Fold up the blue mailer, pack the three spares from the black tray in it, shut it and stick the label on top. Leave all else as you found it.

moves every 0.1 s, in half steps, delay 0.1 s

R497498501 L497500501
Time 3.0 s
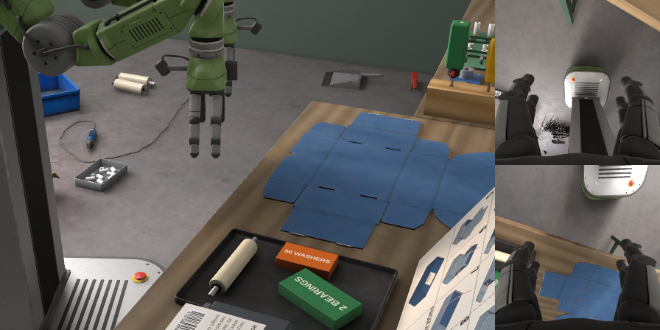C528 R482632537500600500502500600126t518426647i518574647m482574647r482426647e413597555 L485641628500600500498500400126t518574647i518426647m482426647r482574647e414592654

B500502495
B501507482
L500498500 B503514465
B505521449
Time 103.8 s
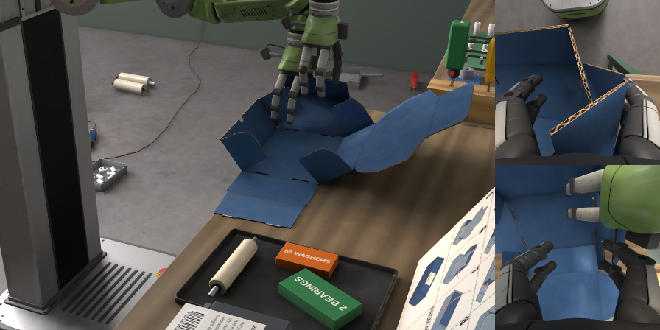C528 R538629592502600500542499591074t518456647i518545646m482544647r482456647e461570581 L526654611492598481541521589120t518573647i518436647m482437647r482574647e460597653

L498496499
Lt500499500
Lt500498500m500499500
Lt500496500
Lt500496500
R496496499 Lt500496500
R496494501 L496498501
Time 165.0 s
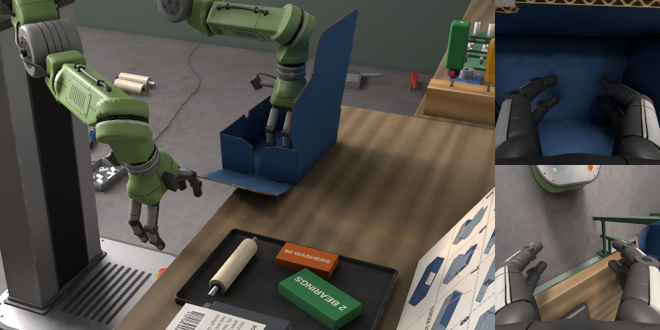C528 R466663516521589540550455574106t518439646i518561647m482560647r482439647e410599554 L523661588501600500546500589062t519540646i518461646m482462646r482540646e465596639

Li500497502
Rm500502499
Lm500496501
Li500496502
R504500501
R505500504 Lm500495501
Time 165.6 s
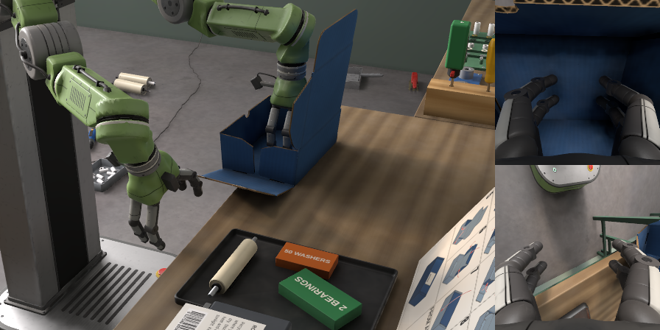C528 R466663516521589540550455574106t518439646i518561647m482561646r482439647e410600554 L523661588501600499546500589062t519540646i518461647m482462647r482540647e465597639

Rm500502500
Li500495501
hold
R502498501t500501500m500499500r500501500 Lm500495500
R513472511496492499500t500507500i500494500m500493500r500506500
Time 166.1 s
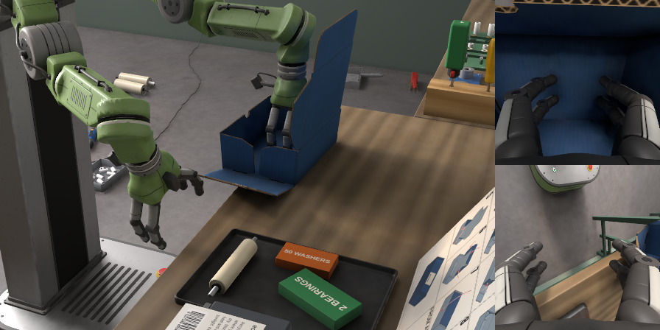C528 R466663516521589540550455574106t518439646i518561647m482562646r482439647e410600554 L523661588501600499546500589063t519540646i518461647m482461647r482539647e465597639

R529434527489480494500t500512500i500489500m500488500r500512500 Lm500494500
R542410544489472496500i500489500m500489500r500512500
R546408556491468501500t500507500i500496500m500495500r500505500
R553418562495474509500i500496500m500497500r500503500 Li500494501
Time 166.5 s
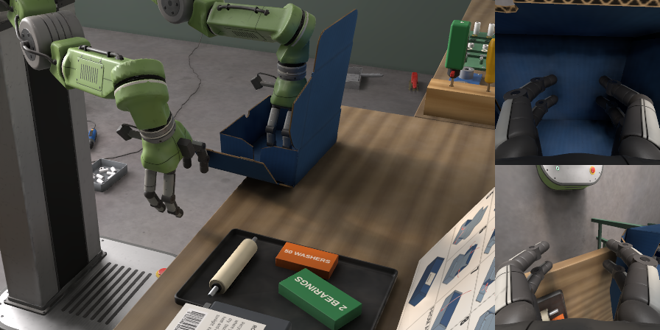C528 R472649523518591537538459583085t518451646i518551647m482549647r482450647e411596557 L523661588501600500546500589063t519540646i518461646m482459646r482539647e465597638

R557430568499484516500t500497501i500493500m500493500r500507500e536464500 Li500495502r500501500
R560444571501494515500t500507500i500478498m500479498r500522498e540472501 L497520503i500495502m500497501
R560458571501500511500t500520498i500464494m500467494r500535494e535484503 Lm500498501
R555474567501506509500t500501499i500505500m500508500r500494500e527494509 Li500494502
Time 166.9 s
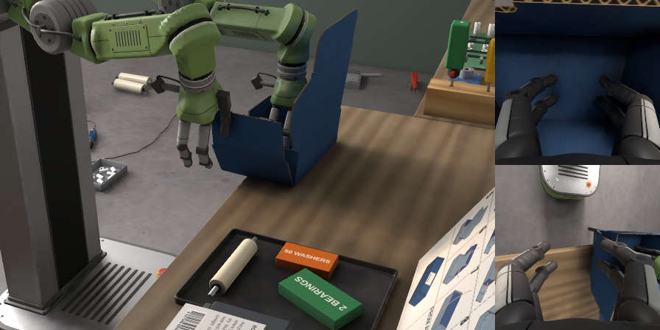C528 R483636537506593537533464587068t518454647i518538646m482535646r482463646e417588558 L523661588500600500546500589063t519540646i518461646m482459647r482539646e465597638

R548488565501514504500i500516501m500522501
R539504560498518499500m500532502
R533516558498518495500m500522499 Lm500499500
R526530549498512493500m500514499r500497500
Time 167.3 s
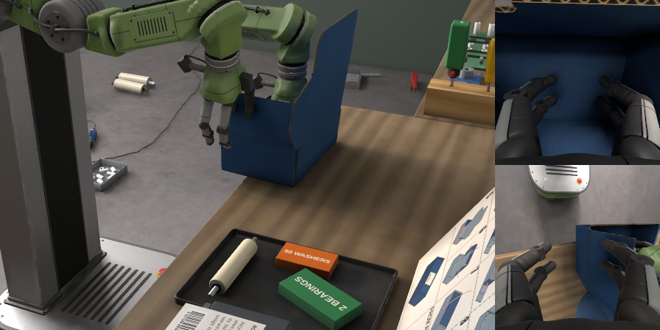C528 R492634550507594534542466584077t518453646i518545647m482547647r482454647e420588561 L523661588500600499546500589063t519540646i518461647m482459647r482539646e465597639

R524538542501506492500
R518546534 Lr500501501
R512548525503500497500m500504499 Lm500500501
R508534513m500500499
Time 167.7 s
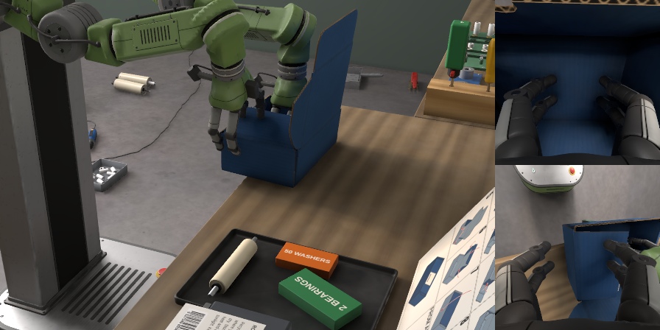C528 R496642558512593534544464582079t518452646i518547646m482558646r482452647e418594564 L523661588500600499546500589063t519540646i518461647m482459647r482539646e465597638

R503516503503500499500m500492501 Li500493501
R502504501m500490501 Lm500501500
Lr500502500
Ri500498501m500498501r500501500
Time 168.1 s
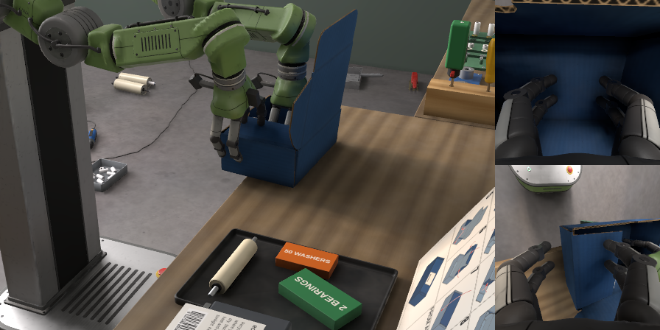C528 R497645559513592536543462582079t518452646i518547646m482552646r482452647e418596565 L523661588501600499546500589063t519540646i518461647m482459647r482539647e465597638

R503502503497500501500t500503501i500494501m500494501r500505500
R508504509496500501500i500495500m500494500 Lm500502500
R510506514494500500500t500503500i500495500r500505500
R508508513489500501500t500502500i500495500m500496500r500505500 Li500492502r500502501
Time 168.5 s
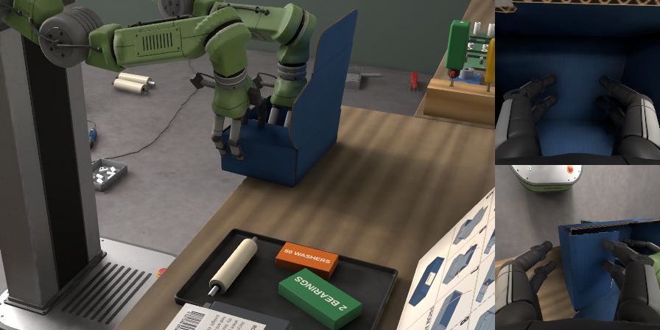C528 R498645560513593534544463582073t518455647i518543647m482547647r482456647e418597565 L523661588501600499546500589063t519540646i518461646m482459647r482540646e465597638

R506510513487500502500i500495500m500495500r500505500
R505512510487500502500t500504500i500495500m500495500r500505500 Lm500503500
R504512508484502503500t500504500i500495500m500495500r500505500
R504514508484502505500t500505500i500495500m500495500r500505500
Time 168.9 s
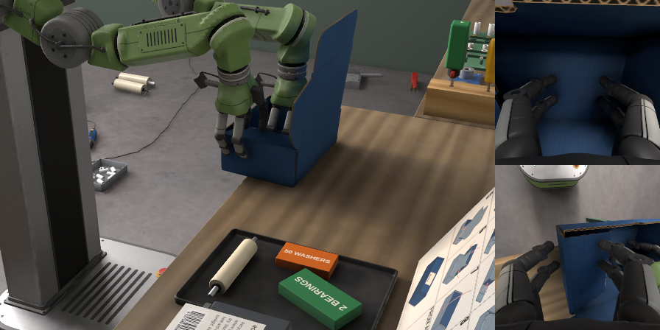C528 R499647563512596526544471585065t518458647i518538646m482542647r482462647e418598567 L523661588501600500546500589063t519540646i518461646m482460646r482539647e465597638

R504516508482500509500t500505500i500501500m500495500r500505500
R503518503482500509500t500505500m500495500r500505500
R502520501482500509500t500505500m500495500r500501500
R500520500482500509500t500505500m500500501 Lm500501501
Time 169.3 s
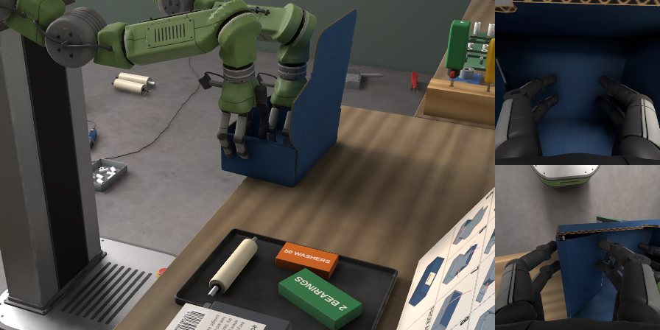C528 R499650563507599514546484588058t518464647i518538646m482537646r482466647e419598568 L523661588500600500546500589063t519540646i518461646m482461646r482539647e465597638

R499518497484500509500t500505500m500501500r500499500 Li500491502
R498516495485500507500t500502500i500497500m500497500r500503500
R498514495489500507500t500505499i500490499m500488498r500510498 Li500491501
R498510495492500506500t500506499i500489499r500511498
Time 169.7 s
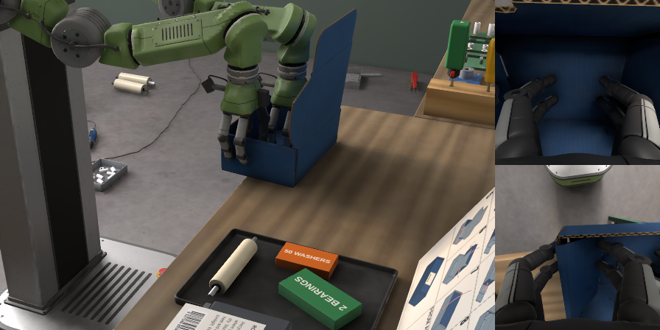C528 R499653562502600503546497589054t518468647i518538646m482536646r482466647e421598569 L523661588500600499546500589063t519540646i518461647m482461647r482539647e465597638

R498508493t500506499i500490499m500489499r500510498
R496504492t500505499i500493499m500491499r500507499 Lm500501500r500503500
R496502492t500506499i500492499m500490499r500509499
R498502493t500507499i500491499m500489498r500510499
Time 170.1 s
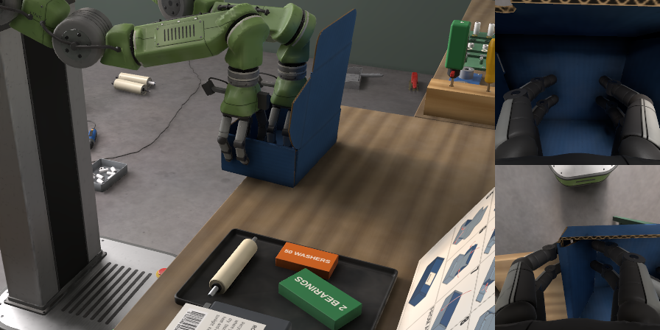C528 R498654561500600500546500589038t518475646i518528646m482528646r482475645e422599570 L523661588501600499546500589063t519540646i518460647m482461647r482539647e465597639

R498502493t500507498i500490498m500488497r500510498 Lr500504501
R498500493t500508498i500489498m500487497r500512497 Lm500501500
R498500495t500508498i500489497m500487497r500513496 Li500491501m500500499
Rt500508498i500490497m500488497r500513496 Lm500499500
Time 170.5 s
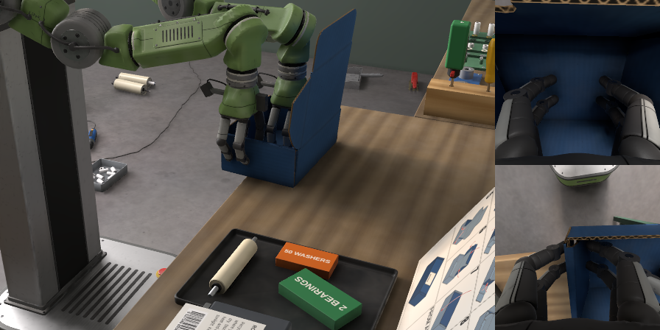C528 R497654560500600500546500589022t518482644i518520644m482519644r482482644e421599569 L523661588501600499546500589063t519540646i518461646m482461647r482539647e465597638

Rt500508498i500490497m500488497r500513496
Rt500508497i500489496m500486495r500514495
Rt500509497i500487496m500485495r500515494
Rt500510496m500484494r500517493
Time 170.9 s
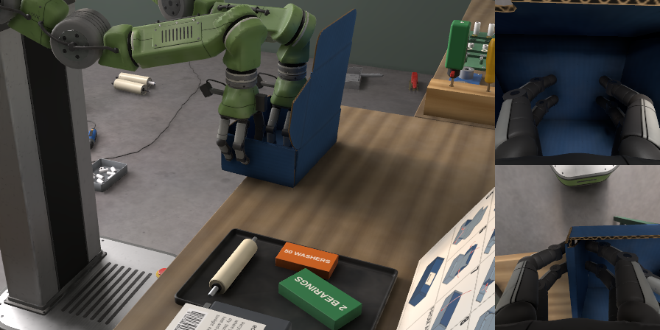C528 R497654560500600500546500589019t518483644i518518644m482518645r482484645e421599569 L523661588501600500546500589063t519540646i518460646m482461646r482539647e465597638

Rt500511496i500486495m500484494r500518493
Rt500512496i500485495m500483494r500519492
Rt500512495i500484494m500482493r500520491
Rt500513495i500483493m500480492r500522491
Rt500514494i500482492m500479491r500523490 Li500490502
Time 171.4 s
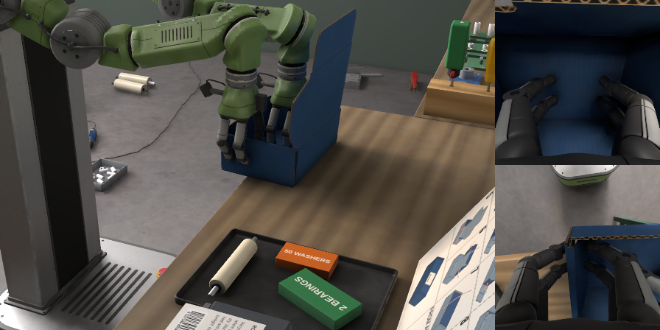C528 R497654560500600500546500589017t518484645i518517644m482517645r482484645e421599569 L523661588501600500546500589063t519540646i518460646m482461646r482539647e465597638

Rt500515494i500481492m500478491r500524489 Lr500505501
R502500501t500516493i500480491m500478490r500525488 Lm500499501
Rm500478490r500526487
Rt500516492i500483492r500526486
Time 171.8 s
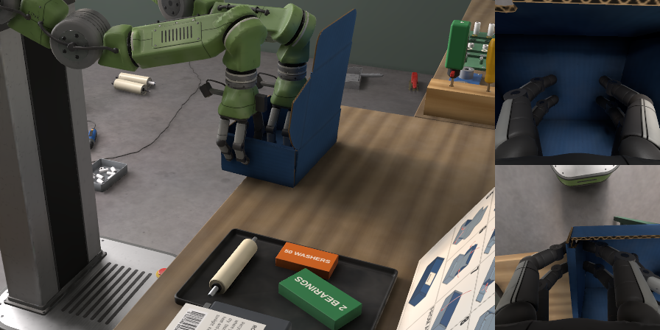C528 R497655559500600500546500589011t518486644i518513643m482513644r482486644e421599569 L523661588501600500546500589063t519540646i518461646m482461646r482540647e465597638

Ri500488494 Lr500504500
R504496506t500514493i500487494m500484492r500525486 Lm500497500
R505496504506500496500
R503496503511500493500 Lr500503500
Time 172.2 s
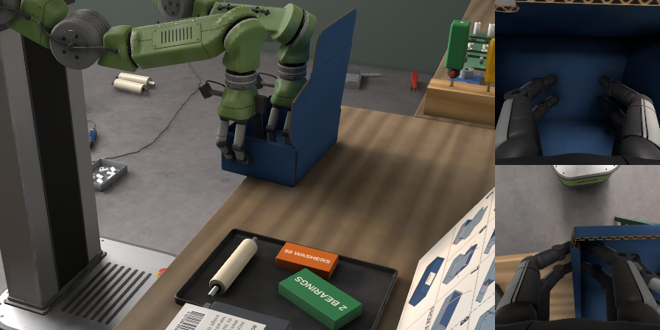C528 R497655559500600500546500589004t518489643i518509642m482509642r482489643e421599569 L523661588501600500546500589063t519540646i518461647m482461647r482541647e465597638

R501496503513500492500 Li500489501
R502496501513500492500
R502498501513500492500 Li500488501
R502498501515500493500
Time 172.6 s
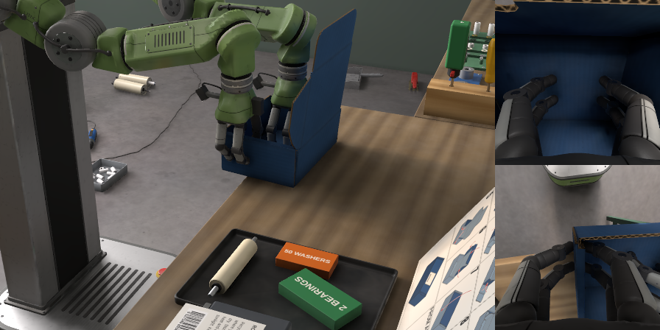C528 R496655559505599509546490588004t518490643i518510642m482510643r482490643e419599568 L523661588500600500546500589063t519540646i518461646m482460646r482540646e465597638

R502498501515500493500i500485492m500482490 Lm500498501r500503501
R502498501513500492500
Lr500502501
Lm500499501
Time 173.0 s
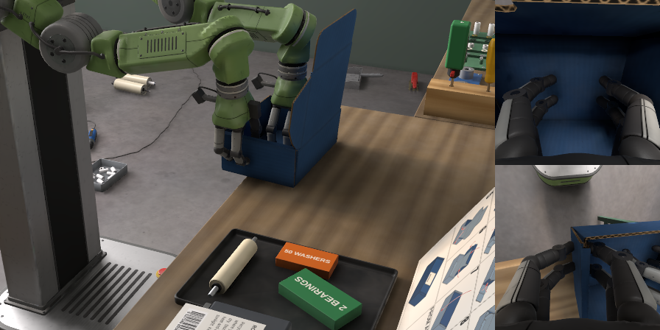C528 R496655558510598518545480587004t518490643i518510643m482510643r482490643e417600567 L523661588501600500546500589064t519540646i518460646m482460647r482540647e465597638

hold
hold
L500486487502498501500t500506500i500482500m500492500r500509500
L506452470t500511500i500475499m500485500r500516500
L514420454500500500500i500484498m500487499r500513499
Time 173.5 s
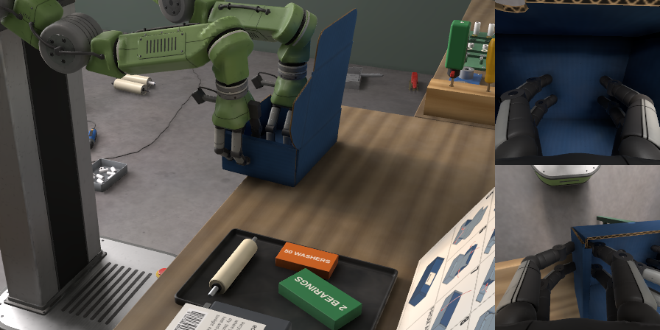C528 R497655559510598518545480587004t518491642i518511643m482511643r482491642e417600567 L523659586500600500546500589078t519543646i518449647m482456647r482545647e465597638

Rt500511494i500483491m500479489r500521488 L510412451t500506500i500501499m500494499r500505499
L503412453i500508500m500500499
L497418459t500501500i500509501m500502500r500498500
L496446475
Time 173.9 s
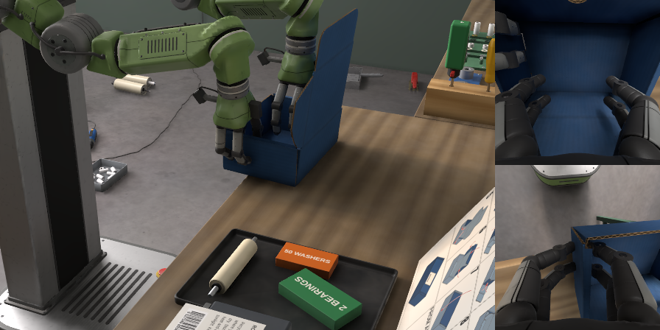C528 R497655559510598518545479587004t518491642i518511643m482511643r482492642e417600567 L526641576500600500546500589090t519551647i518445646m482448646r482553646e470587631

hold
hold
L499500502
hold
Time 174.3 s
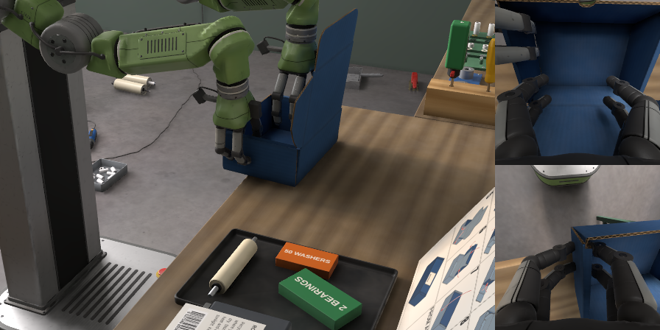C528 R497655559510598518545479587004t518491642i518511643m482511643r482492642e417600567 L525637574500600500546500589087t519551646i518448647m482449646r482552646e471583628

hold
hold
L499500504
hold
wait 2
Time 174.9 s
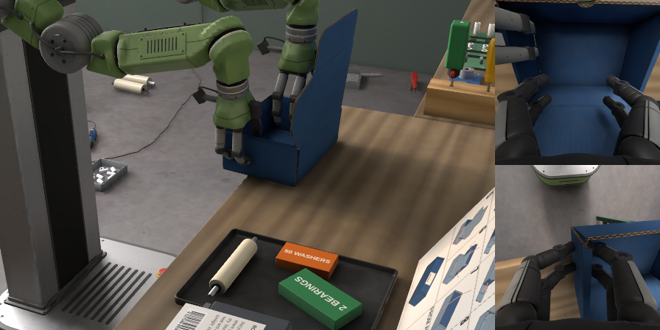C528 R497655559510598518545479587004t518491642i518511643m482511643r482492642e417600567 L525637574500600500546500589087t519551646i518448647m482449646r482552646e471583628

L492492487503500497500t500507500i500493500m500493500r500506500
L486488474507500492500t500513500i500488500m500488500r500512500
L481484468510500491500t500516500i500483500m500483500r500517500
L481488470509500492500t500514501i500483500m500483500r500517500
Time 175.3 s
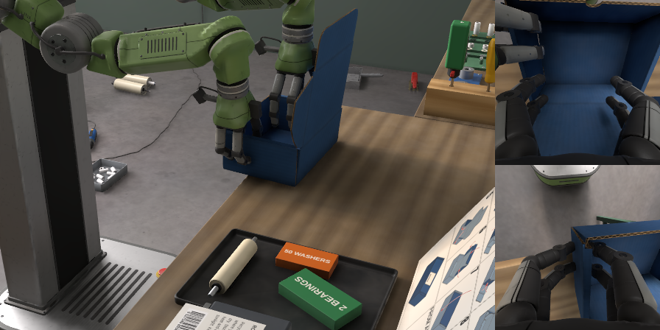C528 R497655559510598518545479587004t518491642i518511643m482511643r482492642e417600567 L524636571503600503546496589104t519560647i518440647m482440647r482560647e470582626

L487500477506500496500
Rt500510495i500482491m500478488 L492516487t500506500
L495514496
hold
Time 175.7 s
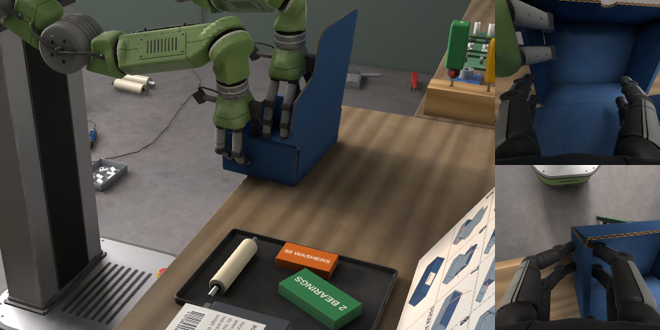C528 R497655558510598518545479587004t518491642i518511643m482511643r482492642e417600567 L522637566505600507546491589126t519573647i518426647m482426647r482574646e470581622

hold
hold
L501502504500498500500
L504506506
L502508505
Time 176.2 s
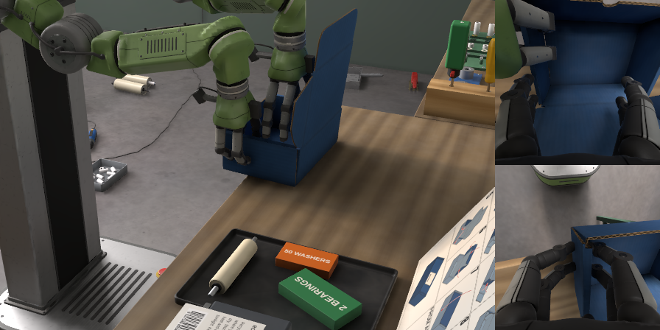C528 R497655559510598518545479587004t518491642i518511643m482511643r482492642e417600567 L522637566506600507545491589126t519574647i518426647m482426647r482574647e470581622

L501510503
L501514504
L501516509
L502522511i500501500
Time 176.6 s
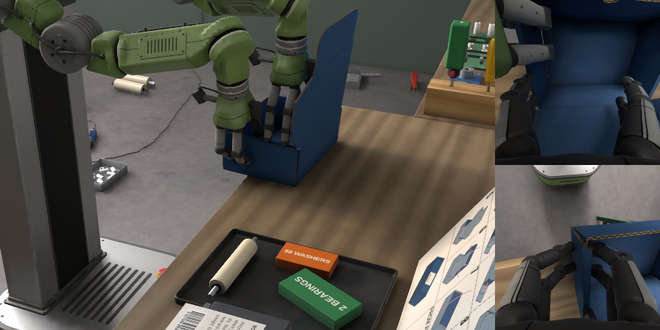C528 R497655559510598518545479587004t518491642i518511643m482511643r482492642e417600567 L523639567505600507545492589126t519574647i518425647m482426647r482574647e470582622

L502530513
L503536516i500505501m500503501
L503542516m500505502
L503544516i500510504m500507503
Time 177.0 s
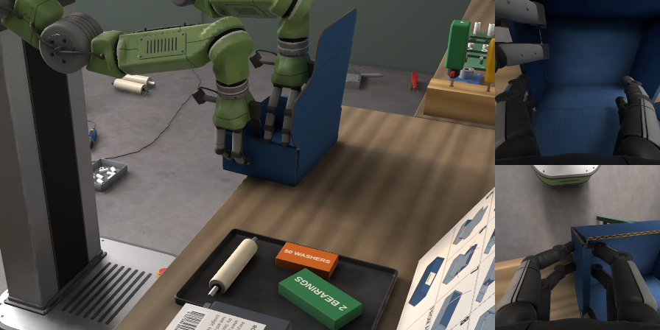C528 R497655559510598518545480587004t518491642i518511643m482511644r482492642e417600567 L523641568505600503546495589126t519574647i518420644m482421644r482574647e470584624

L501544515i500513506m500510505
L499542515i500516507m500513506
Li500518508m500515507
Rm500477486 L497538509i500521509m500518508
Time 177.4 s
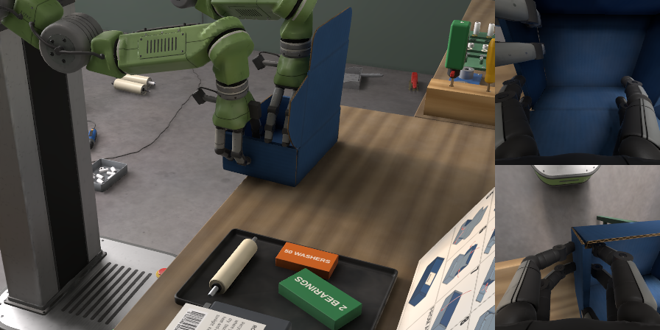C528 R497655559510598518545480587004t518491642i518511643m482511644r482492642e417600567 L524642569503600499547499588126t519574647i518416641m482417642r482574647e470585626

Li500523510m500520508
Li500525510m500521508
Li500526510m500522508
Li500527510m500523508
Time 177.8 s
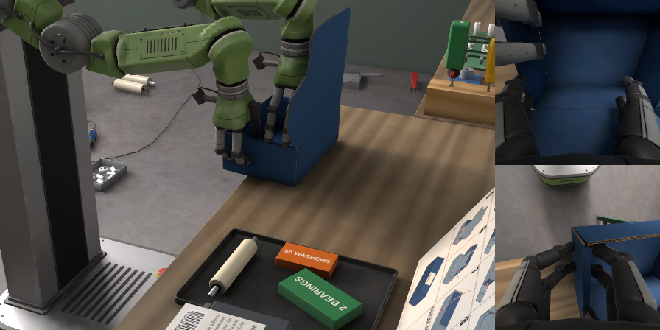C528 R497655559510598518545480587005t518491642i518511643m482511644r482492642e417600567 L524642568503600498547501588126t519574647i518418642m482419643r482574647e470585626

Rt500507497i500484492m500480489r500517491 Li500528510m500523508
Rt500502499i500490495m500485492r500511495 Li500529510m500524508
R500498500t500500501i500494497m500489494r500507497 Li500530510m500524508
Rt501498501i500497498m500492495r500504498 Li500530510
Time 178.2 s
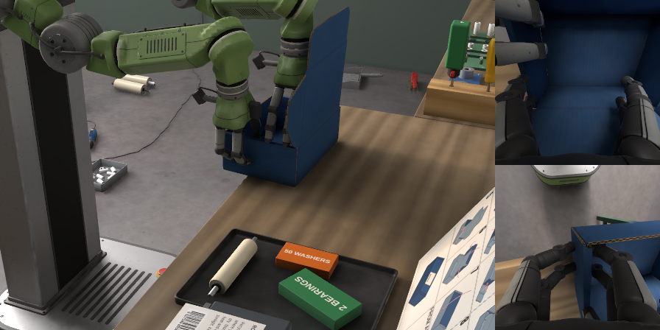C528 R497655559510598518545480587005t518491642i518512643m482512644r482492642e417600567 L524642568503600497547501588126t519574647i518420644m482422645r482574647e471585626

R498500499t501497502i500499499m500494497r500502500 Li500531509m500523507
Rt500496501i500500499m500496497r500501500 Lm500523507
Rt500497501i500501500m500497498r500500501 Li500531508m500523507
Rt500499500m500498499 Li500532508
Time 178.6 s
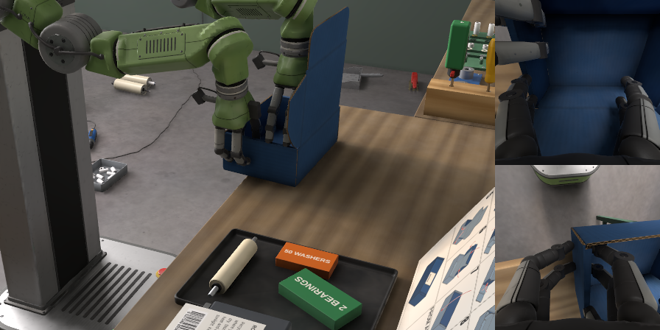C528 R497655559510598518545479587010t519488644i518513643m482513644r482490643e417600567 L524642568502600497547501588126t519574647i518423646m482425646r482574647e471585626

Rt500504500i500496500m500494499r500504500 Lm500523506
Ri500497499m500495499r500504499 Li500532508m500523506
Rm500494499
Ri500497499 Li500532507
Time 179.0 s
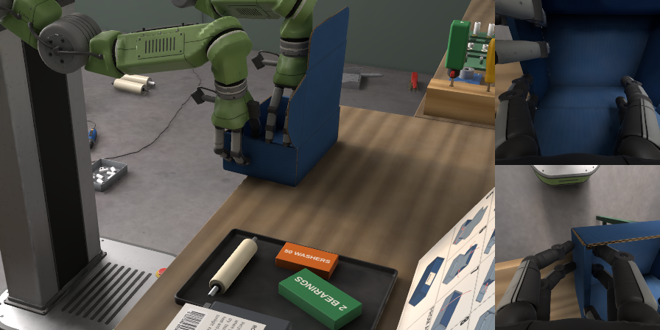C528 R496655559510598518545479587009t519489644i518513644m482513645r482491644e417600567 L524642568502600497547501588126t519574647i518424646m482426647r482574647e471585626

Rr500503499 L500542519
L499534515
L497524509i500532507
L496514507
R502502501 L494506504
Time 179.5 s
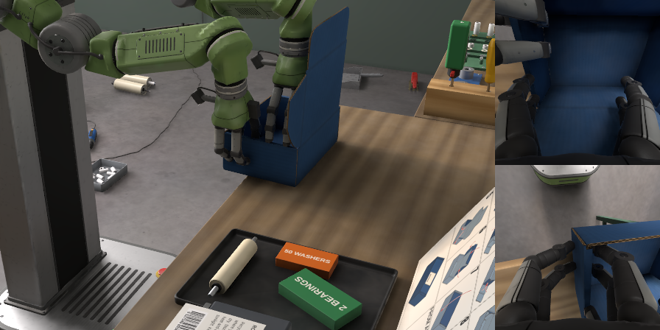C528 R496655559510598518545479587008t519490644i518513644m482513645r482491644e417600567 L523641567502600499546500589126t519574647i518427647m482428648r482574647e471584625

L495496502m500517504
L494488504i500523505m500513503
Rm500493497r500501500 L499478510508500496500i500517503m500506501
R497502501500500500500i500499500m500492497r500501500 L501472515i500512502m500499500
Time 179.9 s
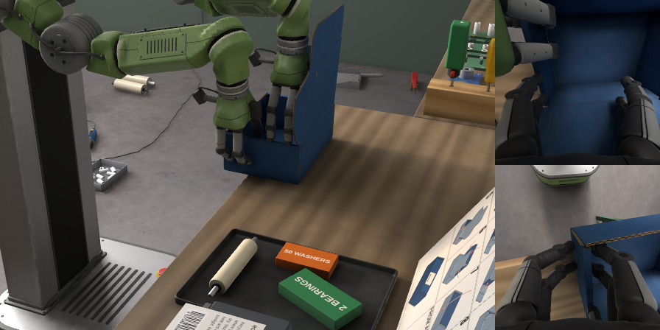C528 R497655559510598519545479587008t518489645i518513644m482515645r482492643e417600567 L522639566504600504545495589119t519574647i518439651m482442651r482574647e470582623

R497502501 L501478509i500487498m500486497
Rr500503499 Li500477495m500483496
Rm500494498 L497500501500500500500i500478494m500486496
Li500487495
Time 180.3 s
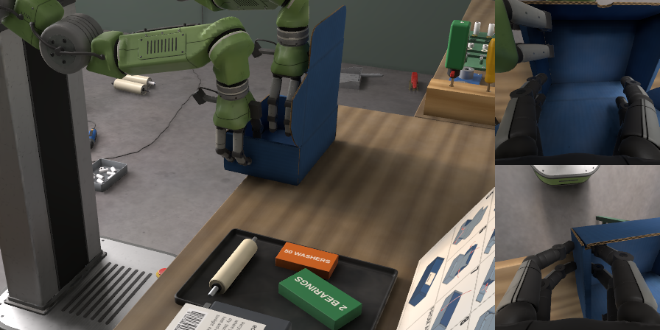C528 R497655559510598519545479587008t518489645i518513644m482514645r482491644e417600567 L523635568505600505545493589118t519574647i518440651m482434650r482574647e470580623

Lm500497498
Rm500495499r500502500 L501498504t500496500i500500499m500501499r500497500
Rt500501500i500499500m500498500r500501500 L506500519499498502500t500491500i500507500m500507499r500492500
Rt500499500i500501500m500501500r500499500 L514502534497498503500t500488500i500512500m500511500r500488500
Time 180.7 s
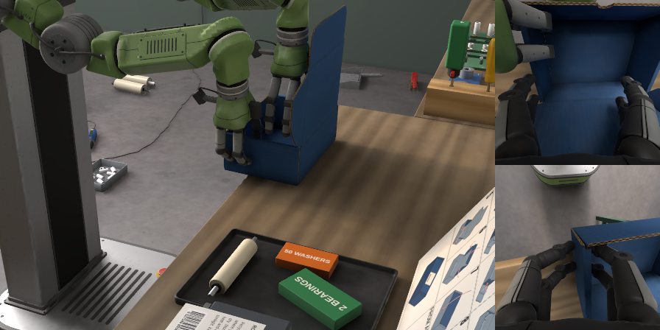C528 R497655559510598519545479587008t518489645i518513644m482514645r482492644e416600567 L523635568505600505545493589126t519573647i518427647m482427647r482573647e470580623

R497500501t500498500i500501500r500498500 L519504544495496502500t500490500i500511500m500511500r500489500
R497498501t500497500i500502500m500502499r500497500 L519504544494496504500t500493500i500510500m500511500r500489500
R499494502t500497500i500503500m500502500r500497500 L517508544t500495500i500511500m500511500r500489500
R500482500t500493501i500507501m500506501r500492501 L516514541497498503500t500495500i500511500m500511500r500489500
